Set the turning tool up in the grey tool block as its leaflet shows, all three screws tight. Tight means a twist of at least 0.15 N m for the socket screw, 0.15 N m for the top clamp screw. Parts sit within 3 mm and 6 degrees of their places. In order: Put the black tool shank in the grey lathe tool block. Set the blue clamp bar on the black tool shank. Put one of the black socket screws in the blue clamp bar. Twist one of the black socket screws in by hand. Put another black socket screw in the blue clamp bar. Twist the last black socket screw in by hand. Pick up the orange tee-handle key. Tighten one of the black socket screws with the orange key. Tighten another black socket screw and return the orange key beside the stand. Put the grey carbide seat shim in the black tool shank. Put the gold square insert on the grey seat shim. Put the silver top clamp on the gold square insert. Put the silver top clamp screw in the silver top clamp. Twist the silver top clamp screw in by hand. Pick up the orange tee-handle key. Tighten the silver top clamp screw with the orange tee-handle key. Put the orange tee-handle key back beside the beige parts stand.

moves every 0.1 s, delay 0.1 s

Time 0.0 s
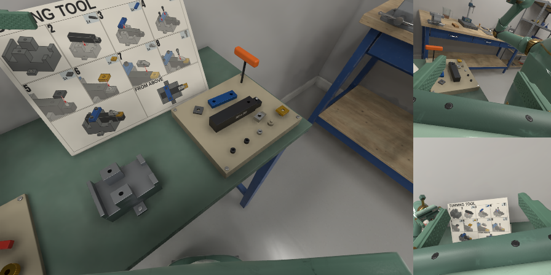C556 R534488315426506567567503574110e616543289 L443532305599508510511488401110e383582253 E497556

hold
R500496499e504495496 L500496499e496494496
R500489498e509486489 L500489498e489481490
R501481496e511477484 L500481497501500500500e486469487
R501475496501500500500e509472485 L500475497e487464488
R500475498e506473488 L500475499e490465491
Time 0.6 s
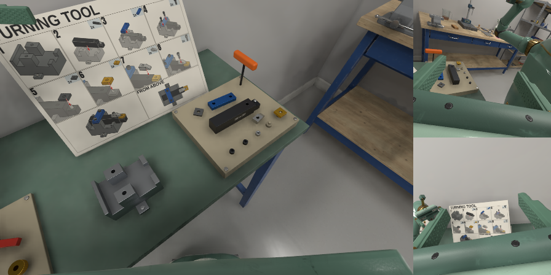C556 R534487316426506567567503574110e619542288 L443530307599508510511489401110e380579252 E497556

R500479501e504476490 L500479501e493469493
R500481501e504479491 L500481501e495473493
R500482500e503480491 L500481500e496473493
R501484500e504481489 L500484500e496472492
R501490501499500500500e505486489 L500491501499500500500e496477491
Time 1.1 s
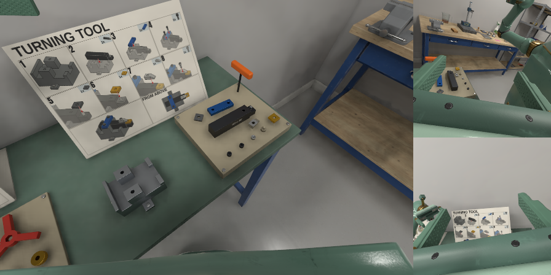C556 R534486320426506567567502574110e621540286 L442530311599507510511489401110e375573252 E497556

R500498502e503494494 Le497488494
Re501498498
hold
hold
R500498498
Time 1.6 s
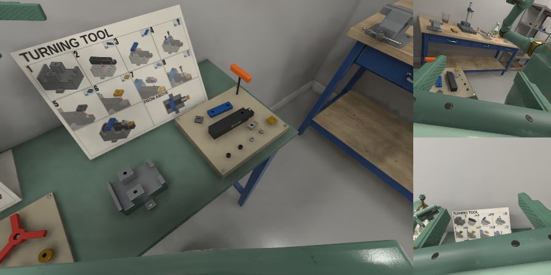C556 R534488322426507567567503574110e623539284 L442532312599507510511488401110e374570250 E497556

B499500503
B497500513
B493499526
B489498538
B486498550
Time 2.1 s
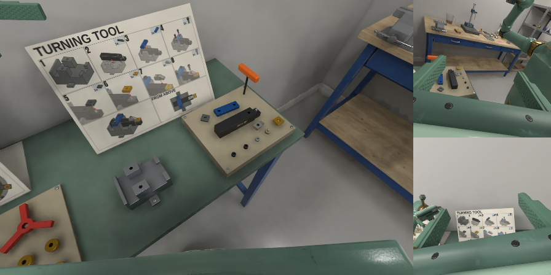C556 R533488322426507566567503574110e623539282 L442532312599507510511488401110e374570252 E496556

B484498560
B482497568
B481497572
B480497574
B480497574
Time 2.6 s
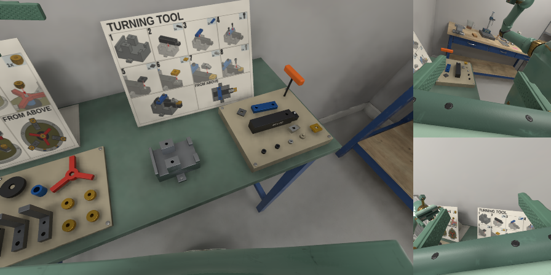C556 R533488322426507566567503574110e624539281 L442532312599507510511488401110e375570255 E497556

B482497568
B483497563
B485498555
B488499543
L500500500 B492499531
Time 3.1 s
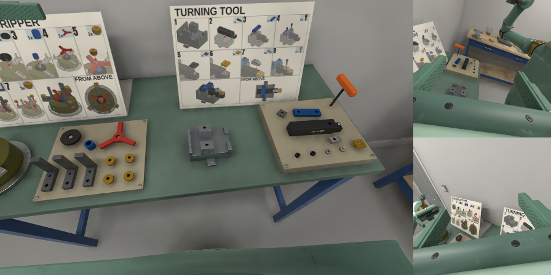C556 R533488322426506567567503574110e623539283 L442532312599507510511488401110e375570253 E497556

B495499518
hold
hold
hold
hold
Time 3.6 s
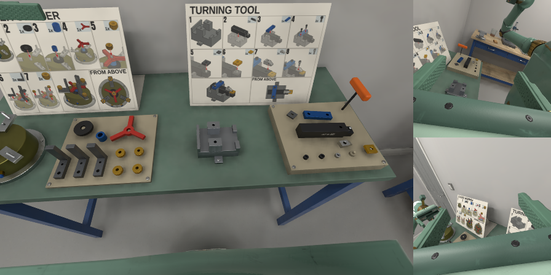C556 R534488322426506567567503574110e622539284 L442532312599507510511488401110e374570250 E496556

hold
hold
E493498
E473490
E447481
E432475
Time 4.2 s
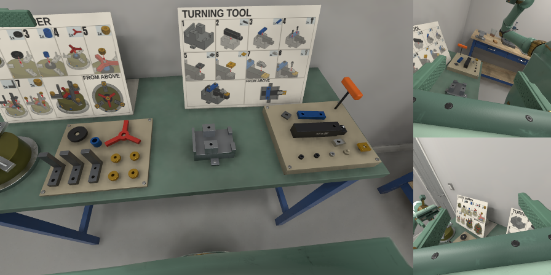C555 R528489323422507562562503578110e619539291 L438532308598507516517488402110e373571242 E493555

E438478
hold
hold
hold
hold
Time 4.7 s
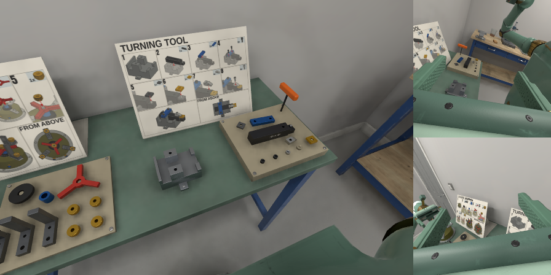C550 R505490326409507541541503591110e601541317 L421534289592507539540488409110e374573209 E479550

hold
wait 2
R505499503499498497500
R511498507497495493500
R518498510496492489500
R522498512497491487500
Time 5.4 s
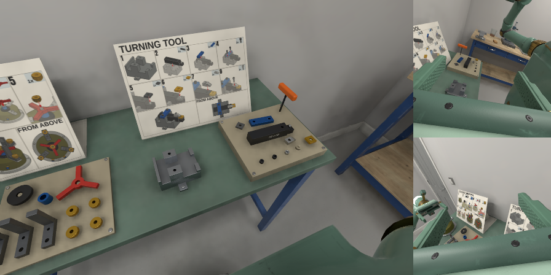C550 R507490328408514536536503593110e602540316 L420534289591507540540488409110e375573209 E479550

R524500513497490486500
R524502513497489485496
R525502513497489485500
R525502513498490485491
R525502513498490485500
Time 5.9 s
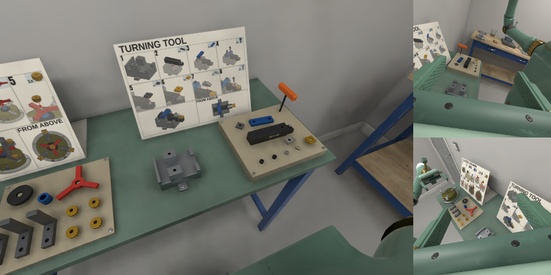C550 R521491336410541516518501598097e604532315 L420534289591507540540488409110e374573209 E479550

R525502513498490485490
R526503514499490485500
R526504515500490484491
R525504515501490484500
R525504514502489485490
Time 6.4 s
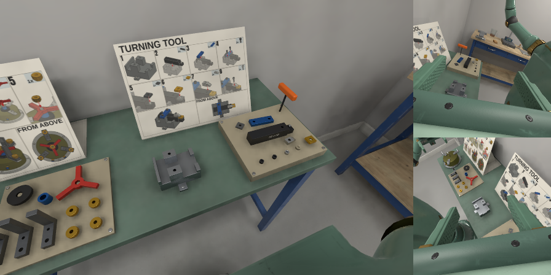C550 R534492343424565498498501600078e601520314 L420534289591507540540488409110e374573209 E479550

R524506513502489485500
R522510512502490485490
R520520511503492487500e501481490
R519532511502495490490e509499493
R514543508501497493500e516518496
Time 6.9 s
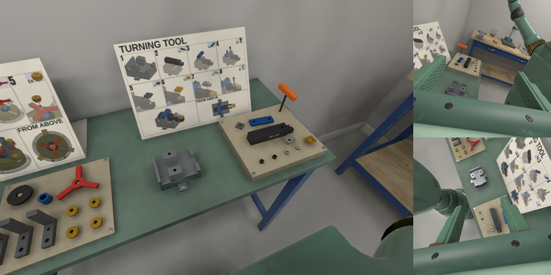C550 R547499350443581488479500598048e599506310 L421534289591507540540488409110e375573209 E479550

R508551505501498496496e519531500
R505553503501498497500e520533497
R505553502501498497500e518530495
R504553501
R504553501501499498500
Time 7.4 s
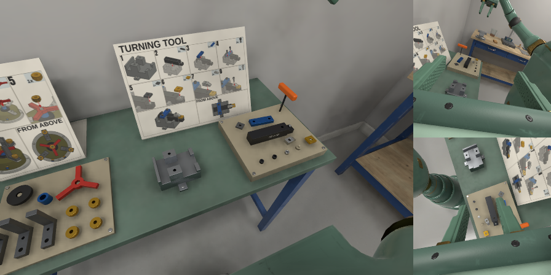C550 R551527352450585487475500597044e609519308 L420534289591507540540488409110e374572209 E479550

R505553502501498497500
R505553502501498497500
R505552502501499498500
R505552502501499498500
R505552502500498498500
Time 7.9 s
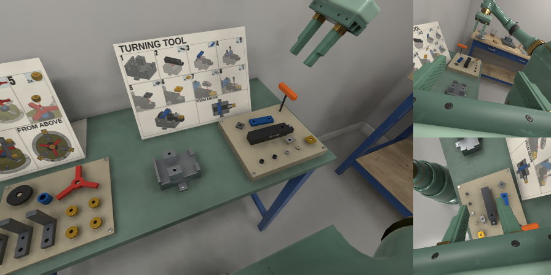C550 R553557354453588487473500596044e616532304 L421534289591507540540488409110e374572209 E479550

R505553502501498498500
R504552502501499498500
R505553502501499497500
R505551502501498497500
R504549502
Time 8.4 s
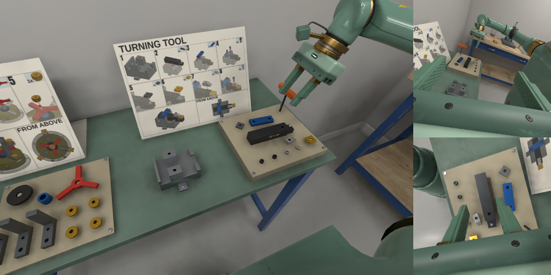C550 R555586355458590486469500595044e618539301 L421534289591507540540488409110e374572209 E479550

R503539501501499499500
R503527501
R502513500501500499500
hold
hold
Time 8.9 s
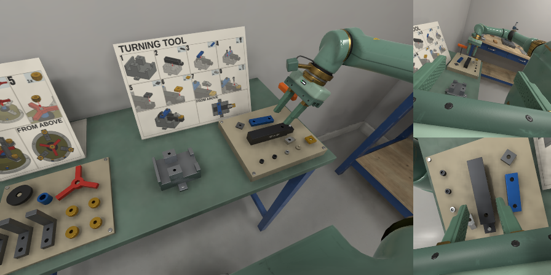C550 R556602356460591486468500595044e617543302 L421534289591507540540488409110e374572209 E479550

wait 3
R500499500
hold
hold
R495508498
R490517496500499500500
R491520496
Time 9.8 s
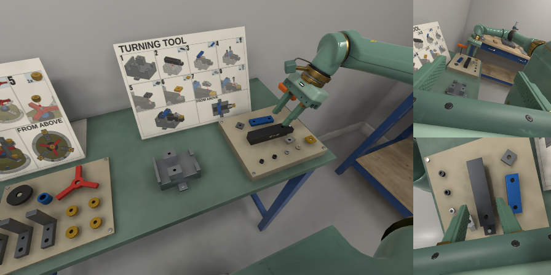C550 R555604355460591487468500595044e617543302 L421534289591507540540488409110e374572209 E479550

R494518497
R497511498
hold
hold
hold
R499507499
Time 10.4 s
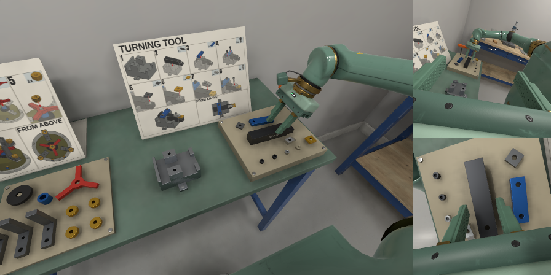C550 R553611354460591486467500594044e616545303 L421534289591507540540488409110e374572209 E479550

R498515498e497501503
R497518498
R496516499
R498510499
hold
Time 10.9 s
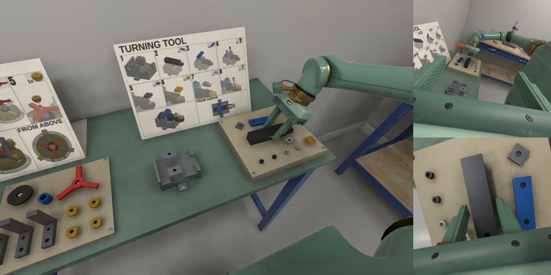C550 R551617354460591486467500594044e614547305 L420534289591507540540488409110e374573209 E479550

hold
hold
R500500499500500500460
R500500500500500500460
R500499500500500500460
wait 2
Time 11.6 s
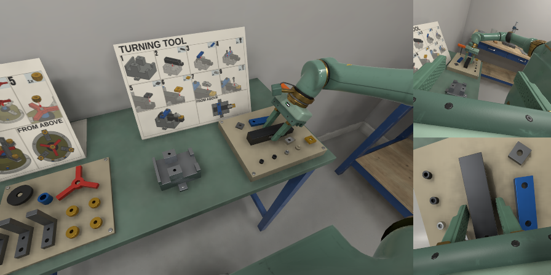C550 R551619354460591486467500594032e614547305 L420534289591507540540488409110e374573209 E479550

R500500499500500500490
R500500499500500500490
R500500499500500500490
R498494499
R495483497
R485471494
R474464489500499500500
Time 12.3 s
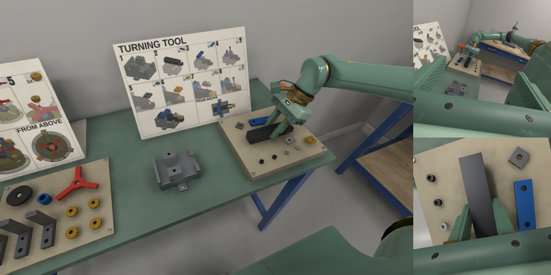C550 R549615353461591486467500595032e614547304 L420534289591508540540488409110e374573208 E479550

R464466485
R456478483
R452491481
R451495480500499501500
R451495480
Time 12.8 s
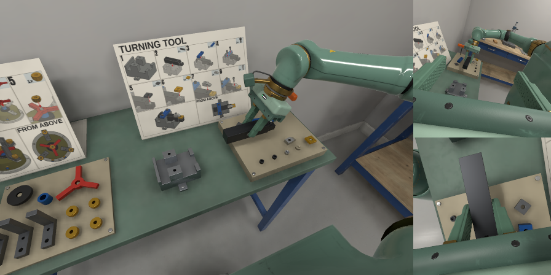C550 R528605344461591486467500594032e610546309 L421534289591508540540488409110e374573209 E479550

R451495479500498501500e472505520
R451496479e469504520
R451497480e467505519
R452498480e466506517
R453499480500499501500e463507516
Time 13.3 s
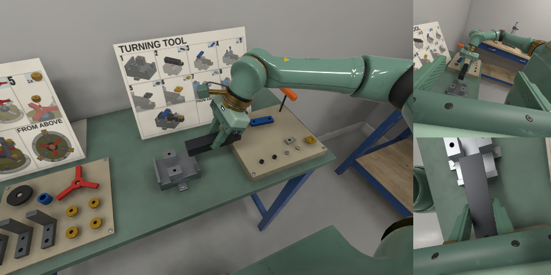C550 R501606333462591485465500594032e594549320 L421534289591508540540488409110e374572209 E479550

R460500483e466506512
R470501487500499501500e474505508
R482499492e484503504
R493498497e493500502
Re500499500
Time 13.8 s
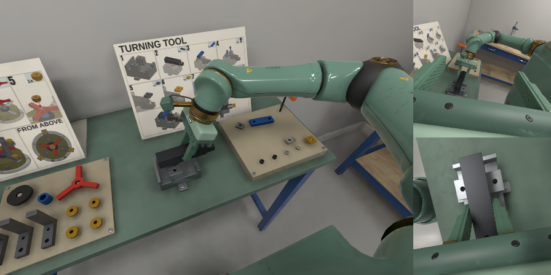C550 R484608326462591485464500593032e578553326 L421534289591507540540488409110e375573209 E479550

hold
hold
R500497499500500501500
R499498498500500502500
R499499498
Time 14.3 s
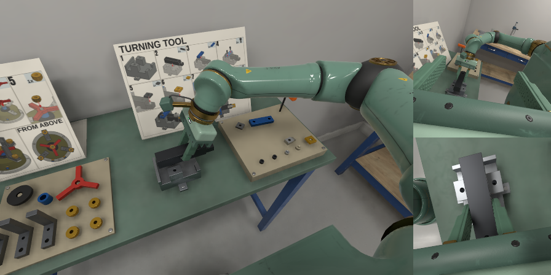C550 R484608326461591485464500593032e578553326 L420534289591507540540488409110e375573209 E479550

R500501498
R501502499
R501501499
R501496499
hold
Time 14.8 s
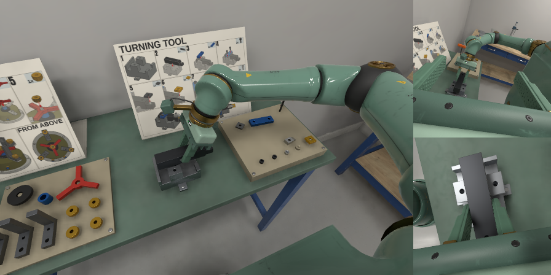C550 R483609326459590485464499593032e578554326 L420534289591507540540488409110e375573209 E479550

hold
hold
R500495500500500501500
hold
hold
R500497500500500501500
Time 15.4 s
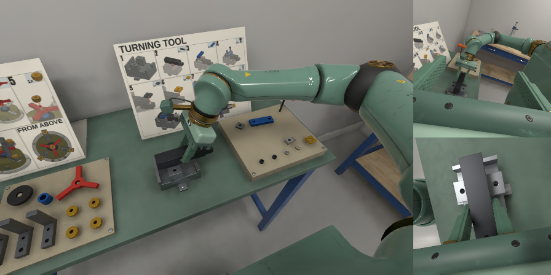C550 R483609326460590484463500593032e578554326 L420534289591507540540488409110e375573209 E479550

hold
R500497501
hold
R500497501
R500498501
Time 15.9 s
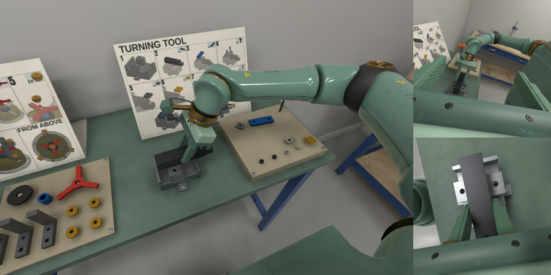C550 R483610326460590484463500593032e578554326 L420534289591507540540488409110e374573209 E479550

R501500501
R501501500
R501501500
R501501500
R500501500
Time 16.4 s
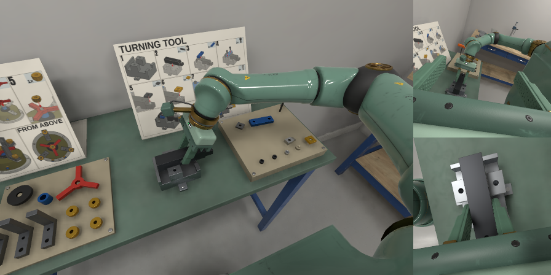C550 R483611326460590484463500593032e578555325 L420534289591507540540488409110e375573209 E479550

R500502500
R500502500
R501501500
R500501500
R500501500
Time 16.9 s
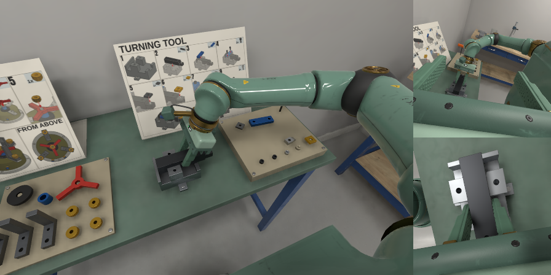C550 R483614326460590484463500593032e577556325 L420534289591507540540488409110e375573209 E479550

R500501500
R500501500
R500502500
R500501500
R501500500
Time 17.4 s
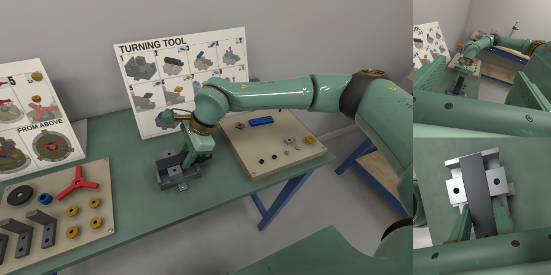C550 R483617326460590484463500593032e577558325 L420534289591507540540488409110e374573209 E479550

hold
hold
hold
R501497500
hold
hold
hold
R501496500
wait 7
R500499499500500500510
R500499499500500500508
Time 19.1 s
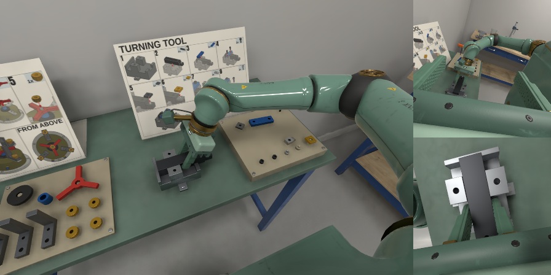C550 R483617326460590484463500593032e577558325 L420534289591507540540488409110e375573209 E479550

hold
R501498499
R501493500
R501488500
R500486499
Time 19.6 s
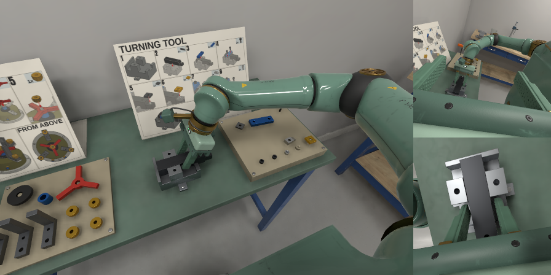C550 R483615326460590484463500593040e577557325 L420534289591507540540488409110e375573209 E479550

R503485502500502500500
R508485505500506500500
R516488511500513501500
R525492518500520501500
R531495522500524501500
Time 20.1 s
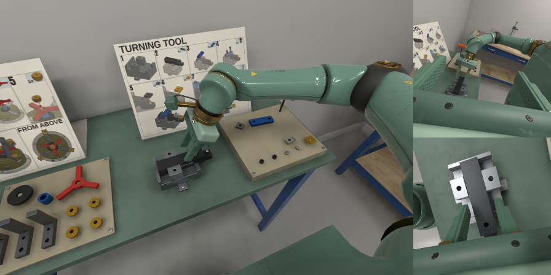C550 R487608328458590489473500596040e582554325 L420534289591507540540488409110e375573209 E479550

R533497523500525501504
R534499523500526501500
R534499524500526501508
R534499524500526501500
R534499524501526501508
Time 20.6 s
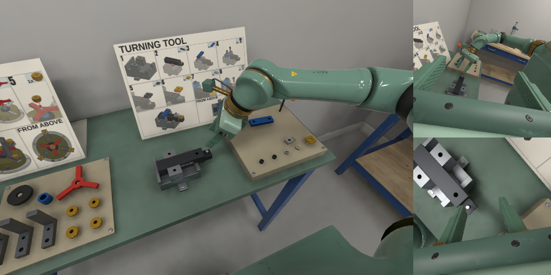C550 R502607340455589507516500599052e599553317 L420534289591507540540488409110e375573209 E479550

R535500523501526500500
R536499524501526500508
R535500523501526501500
R535500523501526501509
R536502523501526500500
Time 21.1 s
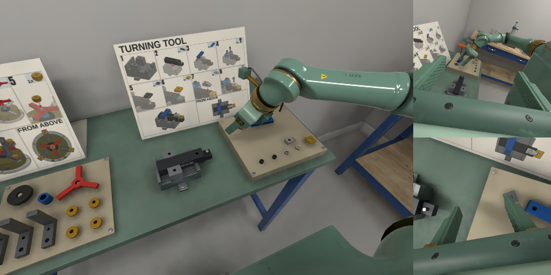C550 R523607355464588531565500576068e610551308 L420534289591507540540488409110e374573209 E479550

R535504522501526500508
R535509522502525500500
R534515521502523500511
R528517517501519500500
R520516511501514500500
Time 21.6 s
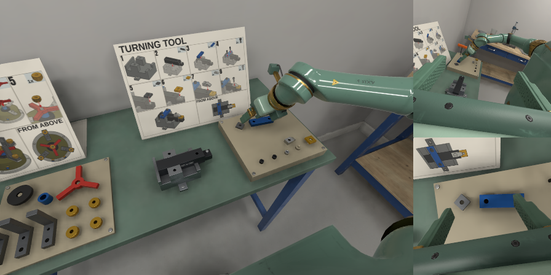C550 R542611367481587546592500538096e614551304 L420534289591507540540488409110e374573209 E479550

R511511506501508500500
hold
hold
hold
hold
R499504500
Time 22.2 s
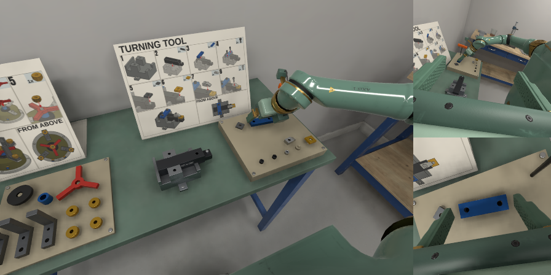C550 R548616370487586549597500525096e614552304 L420534289591507540540488409110e374573209 E479550

R499509501
R499511502e496501504
R500509503
R500504502
hold
